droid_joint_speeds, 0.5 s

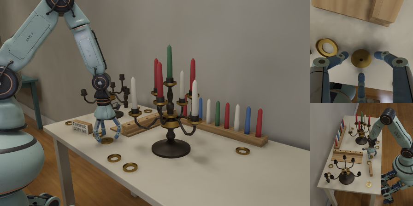R joints 35 25 132 22 16 66, 256 -210 750, -1 0 -100, -52 -85 0, 71, tips 0 -44 147, 38 22 147, -38 22 147. Torso joints 189. Base. Camera -479 -931 1172, 82 51 -26, 52 -85 -3

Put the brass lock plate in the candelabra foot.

[-0.01, 0.05, -0.01, 0.06, -0.04, -0.05, 0.50, 0.000, 0.000, 0.000, 0.000, 0.000, 0.000, 0.000, 0.000, 0.000, 0.000, 0.000, 0.000, 0.000]
